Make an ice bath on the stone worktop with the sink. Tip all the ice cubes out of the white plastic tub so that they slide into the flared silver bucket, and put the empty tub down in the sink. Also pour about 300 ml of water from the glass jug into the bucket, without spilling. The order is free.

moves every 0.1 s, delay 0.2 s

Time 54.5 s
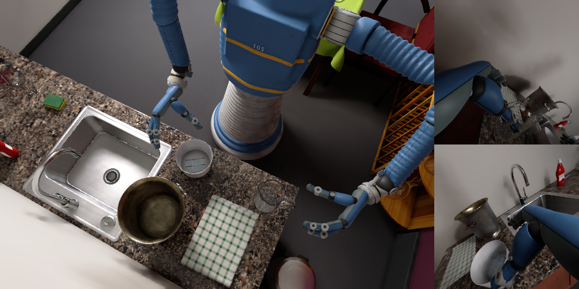C568 R450793371542553426412503453154t526473691i537669698m507670699r478669693e445657453 L589783295403520517517500598123t527500700i537352700m507351700r478348694e696703387

R454496475491492494500t500512506i500489500m500488500r500488500e450528517 L454441496500496502500t500500499i500501500m500502500
R457500470492493495500t500513505i500490499m500489499r500489500e460532509 L453442497500496502500t500490500
R460504466492494495500t501514503i500496500m500490500r500496500e466536502 L451443500500496503500
R463506464493495496500t501514501i500495500m500495500r500495500 L449447504499495503500t500502500i500501500m500502500
R466507465494496496500m500496500 L448458512t500492502i500507501m500505500e492500493
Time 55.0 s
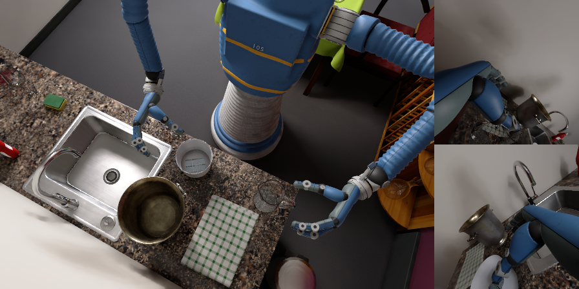C568 R434791360557539427420505440138t526487697i537650700m507652699r478652694e424667461 L570761292402518511512500599122t526500699i537353700m507352700r478351694e696696389

R470507466495497497500t500505499m500498500 L448470520499496502500t500501500i500500501m501500500e493509491
R472507468495498497500t499498499m500499500 L449482528500496502500t500491500i500503500m500501500
R474507467495498497500t500503501i500497500m500498500 L449490533t500485500i500507500m500503500
R475507466494498497500t500504500i500501500m499500500 L450497536500497502500t501478501i500512500m500506500
R476508463494497496500t500503500i500501500m499500500 L446501540500497502500t500506499i500494500m500498500
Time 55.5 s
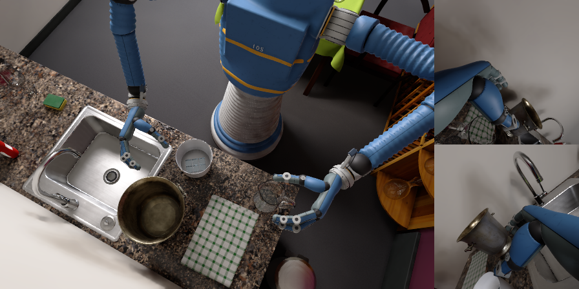C568 R423794346565529430425505434125t526497698i537647700m507648699r478649694e415681460 L549749298401515506506501600110t526492699i537359700m507355700r478351694e695697388

R476510459493496496500t500502499m500501500 L442503542500497502500t500514498i500489499m500495500e442468470
R478511455492495495500t500501500i500498500m500499500 L440505545500497502500e434471468
R480512453492495495500t500507501i500495501m501497500 L439506545500497502500e430476468
R484511452492495494500t499500500i500501500m500500501 L439506546500498502500e426482469
R487511453492496494500t500499500i500502500m500501500 L439505546500498502500e424486471
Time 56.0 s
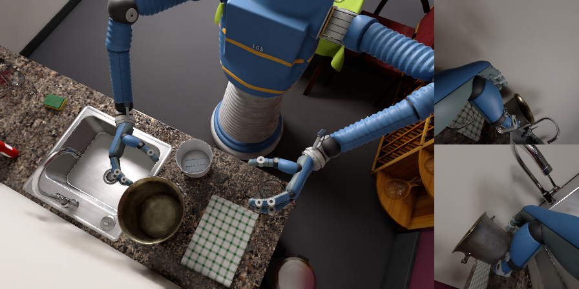C568 R414798329573518435433503426118t527503698i537646700m507647699r478649694e412702454 L527751313401513500500501600120t527498698i537352700m507352700r478351694e675684378

R490510457493497495500t500497499 L438505547500498502500e421492473
R492508463493498496500 L438507545501498502500e418497476
R494506470494500496500 L437512539501498502500e415506477
R496504477495501497500 L438519530500497502500e414517478
R498502485497502498500 L444530510500497502500e422531478
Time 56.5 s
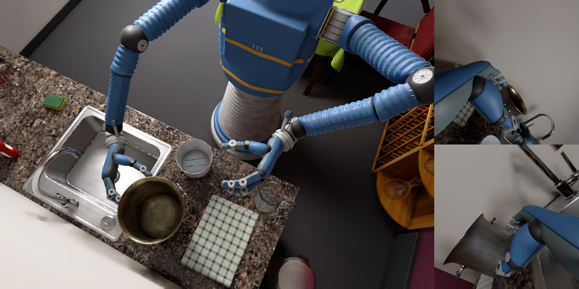C568 R410802312581507441441501419120t527502698i537647700m507648699r478649694e417730447 L502754328401511494495501600120t527498698i537352700m507352700r478351694e644679368

L454541490500497503500e437546478
L465547471500496503500e455558479
R503497499 L473551461500496503500
L479552456501496502500
L481552455501495502500
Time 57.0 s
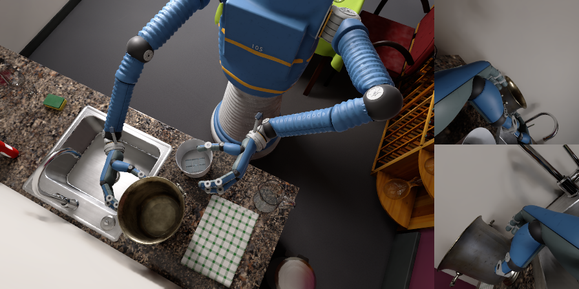C568 R409803308580503440440500420120t527502698i537647700m507648699r478649694e419737446 L483769324401507489489501599120t527498698i537352700m507352700r478351694e620695359

L481552454501495501500
L480551454500494501500e461553497
L481549456500494501500e465555499
L483546459500494500500e466550502
L488539465501494500500
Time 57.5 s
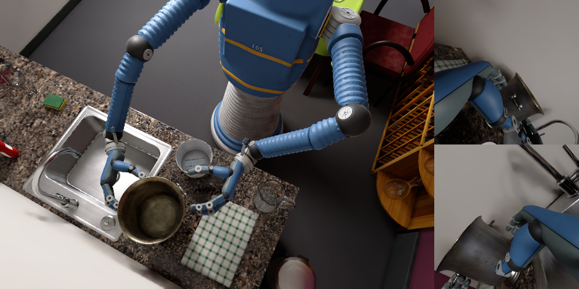C568 R409803308580504440440500420120t527502698i537647700m507648699r478649694e419736446 L474790306401504485485501599120t527498698i537352700m507352700r478351694e607715356

L491529472
L496517483
L500507490
L502501496
L503499498500498499500
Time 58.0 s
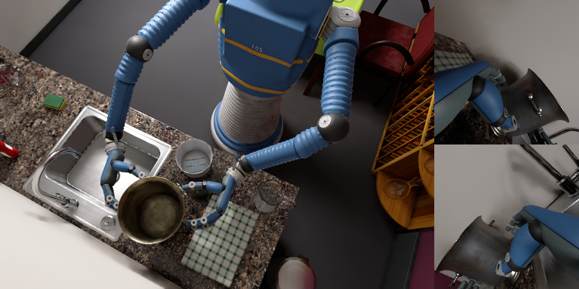C568 R410803308580503440440500420120t527502698i537647700m507648699r478649694e418735445 L470802296402502481481500598120t527498698i537352700m507352700r478351694e600727357

hold
hold
R507498498 L496499498
R513498494 L491500497
R519498489 L485500495
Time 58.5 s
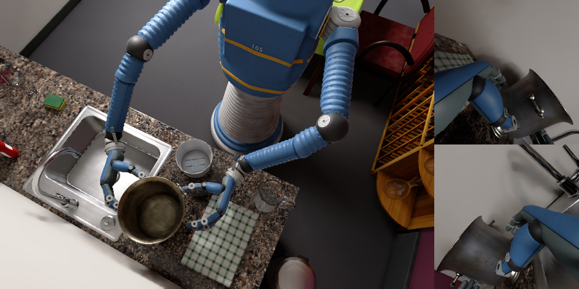C568 R410803308580504440440500420120t527502698i537647700m507648699r478649694e419736445 L470802295402503480480500598120t527498698i537352700m507352700r478351694e599727357

R521498486 L483501493
R520498487 L484500494
R518498489 L486500495
R515498493 L489499497
R513498495 L491498499
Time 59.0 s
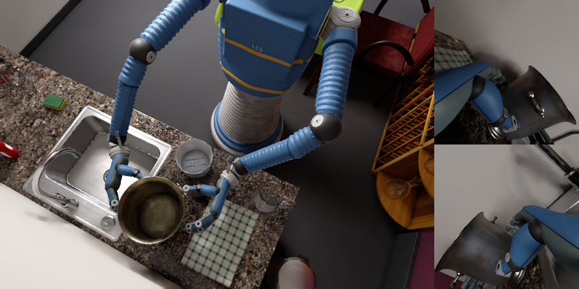C568 R416803303580503440440500420120t527502698i537647700m507648699r478649694e422737443 L463803292402503480480500598120t527498698i537352700m507352700r478351694e594730359

R511498497 L492498501
R509498499 L492498502
R509498499 L492498503i500502501
R509498499 L491498503t500499500i500503501m500501500
R509498499 Li500505501
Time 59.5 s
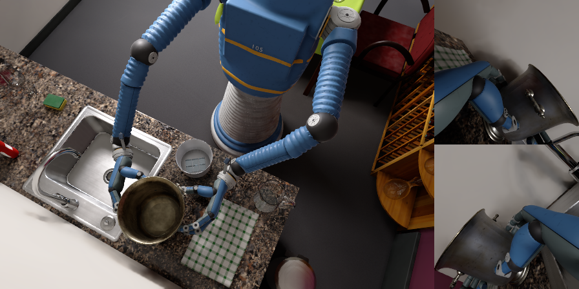C568 R419803301579503439439500420123t526501698i537650699m507648699r478649694e423736442 L461803291402503479479500598123t526499698i537349699m507351699r478351694e591730359

Rt500502501i501496501 Lt500498500m500502500
L494498504i500506501
Ri501494501m500498501 Lt500497501i500507501
Ri500497501m500499501r500497500 Lm500503500
Rt500506500i500495500m500498500r500495500 Lt500496501i500508501
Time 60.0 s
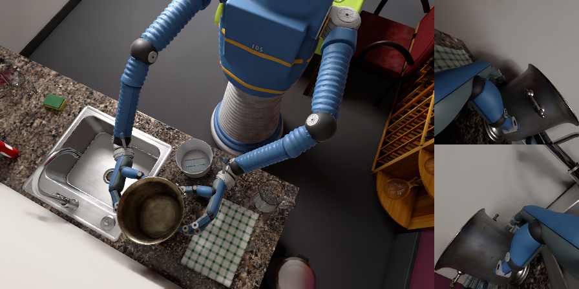C568 R419803301579503439439500421124t526500698i537651699m507649699r478649694e423735442 L461803291402503478478500598124t526500697i537349699m507351699r478351694e591730359

Ri500495501 Lt500497501i500505501m500502501r500502500
Lt500494501i500504501r500504500
Ri500495501m500497500 Lt500493501
L494498504i500505501m500502500
Lm500503500
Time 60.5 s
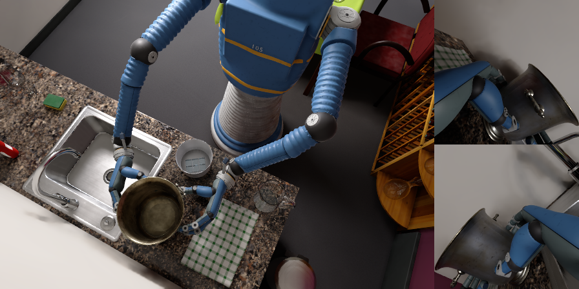C568 R419803301579503439439500421124t526502698i537652699m507650699r478644694e423735442 L461803291403503478478500598124t526499698i537348699m507350700r478355694e591730359

R511498499 L491498504t500495500
R513498499 L489498505
R515497498 L487498505
R517497498 L486498506
L486497506t500495501
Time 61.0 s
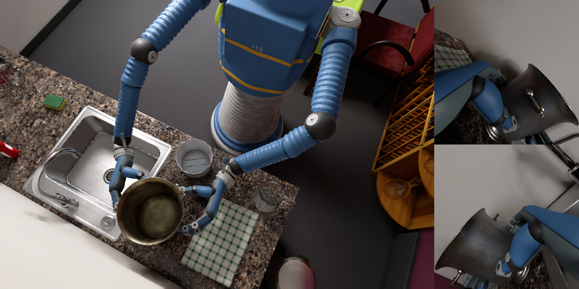C568 R420803301579503438438500421124t526502698i537653699m507651699r478644694e423735442 L460803291403503478478500597124t526498698i537348699m507350699r478355694e590731360

R516495497 L487496506t500495501
R516492498 L488492507
R516487499t501504501 L488487507
R516480499 L489480508
R517472500 L489472509
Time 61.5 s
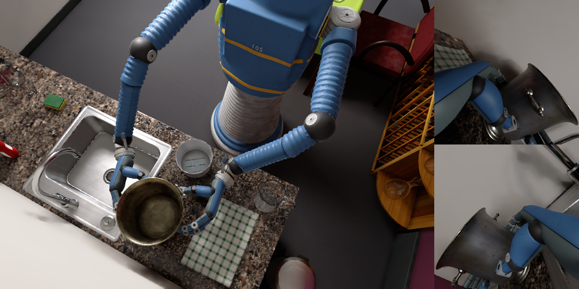C568 R420803301578504437437501422126t525503698i536655699m506653699r478644694e423732442 L460803291403504477477500597125t525498698i536346699m506348699r478355694e590730360

R517465501 L490465509
R517463501 L491462509
R516466500 L490466508e499490501
R515472499 L490472507
R515480498 L489479506
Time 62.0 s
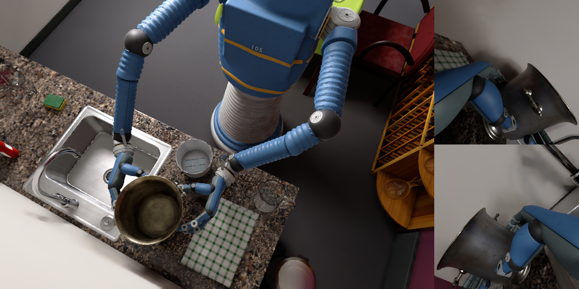C568 R421794302577505437437502423127t524503698i536656698m506654699r478645694e421721443 L460794292403505477477499597125t524497698i536345699m506347699r478355694e593721359

hold
hold
hold
hold
R520488499 L490489508
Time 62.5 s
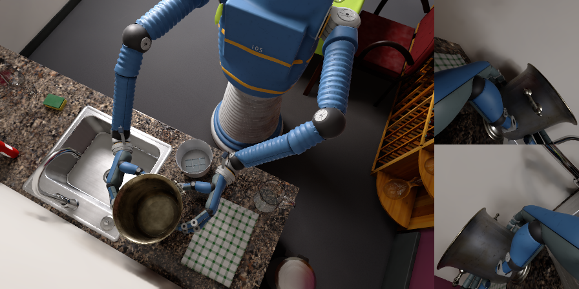C568 R421791302578505437437502422127t524503698i536656698m506654699r478645694e421718443 L460791292403505477477499597125t524497698i536345699m506347699r478355694e594719359

R525486501 L492486511
R529482503 L496482514
R532480505r500499500 L500479516
R535477507498494500500 L504477518498503501500
R537475508 L506475519
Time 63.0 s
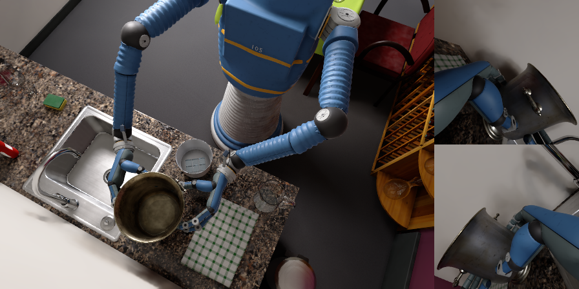C568 R423789304577505436436502423127t524503698i536657698m506655699r478646694e421713444 L462789294403505477477499597126t524498698i536344699m506346699r478355694e596717358

R540473510 L509473521498503501500
R542471512 L511470523
R544469513 L513469524
R544468514497493500500 L514468525
R544468514 L515468525498503502500e515486500
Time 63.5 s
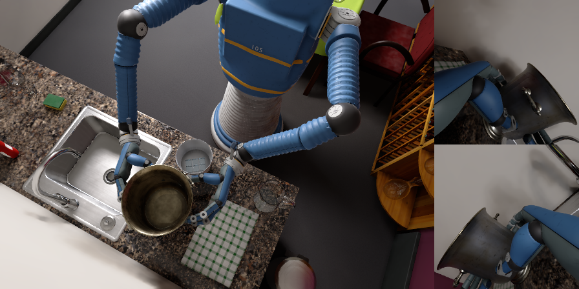C568 R432781310577505437436502423128t524503698i536657698m506655699r478646693e421700447 L471781301403505476476499597127t524498698i536344699m506346699r478355694e604708358

R544468514 L515469525e517488500
R544469515497493501500 L514469525498503502500e517489500
R544468516498493501500 L514470526498503503500
R543469518499492502500 L513472529499503504500
R542469520501492504500 L512476532501502506500e518504498
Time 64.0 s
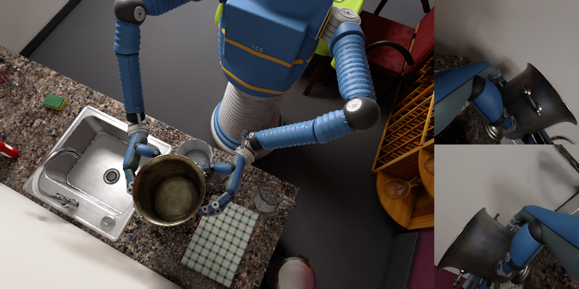C568 R443772317578506438438502422128t524503698i536657698m506655699r478646693e422687450 L482772308404505474474498597127t524498698i536344699m506346699r478355694e614700358

R540471522502491506500 L510481535502501508500e518516496
R538473523504491507500 L508486537504501510500e519529494
R537476524505490509500 L506489539505500511500e514534494
R536477524506490509500 L505491539505500512500e510535494
R537477523506490510500 L505492538506500513500e505532495
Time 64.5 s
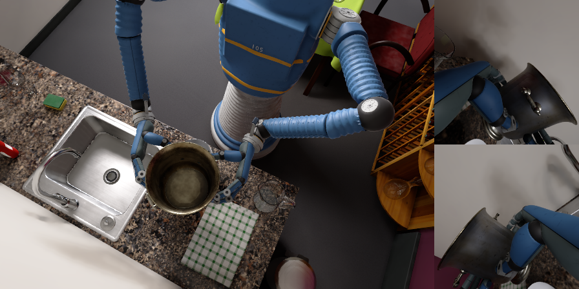C568 R452764327579516441440503420128t524503698i536657698m506656699r478646693e426671456 L491768320404500471471490595127t524498698i536343699m506345699r478355694e625704357

R538478521506490510500 L506493535506500513500e502528496
R541478518507490510500 L508492531506501514500
R543479514507490510500 L510491527505501514500
R546478511507491510500 L513489524505501514500
R548478509507491511500 L514487521505501514500
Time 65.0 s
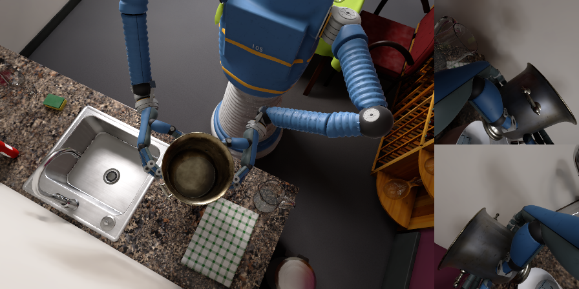C568 R461758336579533449444504417128t524503698i536657698m506656699r478646693e437653463 L498768332407490464468475591128t524498698i535343698m506345699r478355694e629714356

R550478507507491511500 L515486519505501514500
R550479507507491511500 L515486518504501514500
R551480506507491510500 L515486518504500514500
R550482507507491510500 L515486518504500514500e512518501
R550483507507491510500 L514486518504500514500
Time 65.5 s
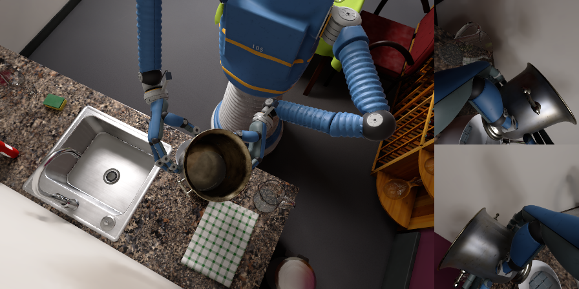C568 R474751339575550457448505415129t524503698i536657698m506656699r478646693e454639468 L510767339411480458468461586128t524498698i536343698m506344699r478355694e635720356

R549484507507491510500 L513486518504500514500
R548485507507491510500 L512486516504500515500
R546487506508492509500e527492502 L510486514503501515500
R542489504507492508500 L506486511503501514500
R537492502507493508500 L502486508502501513500
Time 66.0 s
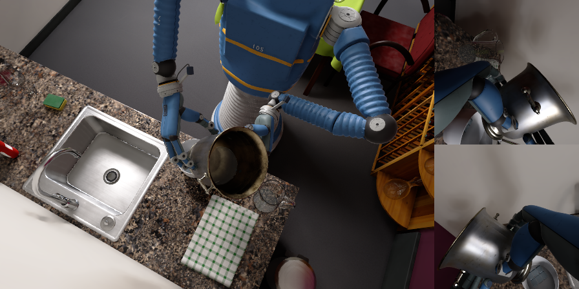C568 R487746342568565466451506413129t524503698i536657698m506656699r478647693e470630474 L520767345418471452471447580129t524498698i536342698m506344699r478355694e640728357

R533493499506493508500r500499500 L497487505502501513500
R529495497506493508500 L494488502502501513500
R526495495506493507500e537506484 L492488499502502514500
R525497495507494507500e546508481 L491488498502502513500
R524498495507495507500e550511480 L491488498501502513500
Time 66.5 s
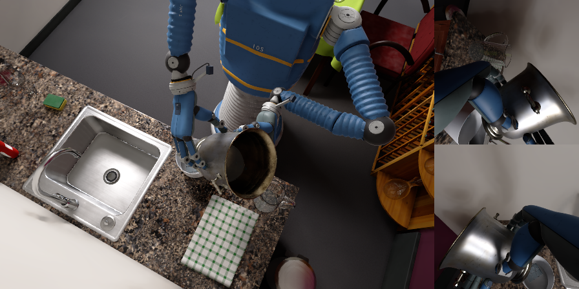C568 R495742341559577474453506412129t524503698i536658698m506657699r478647693e483627476 L524767346424464446477438575129t524498698i536342698m506344699r478355694e641733357

R524499495507495508500e551513479 L490488498501502513500
R523500496507495508500e548516479 L490488498501502513500
R521500496507495507500e543517479 L489487498501502513500
R520502497507495506500e536518480 L489487498501502512500
R518503498506496505500e528517481 L489487498500502511500
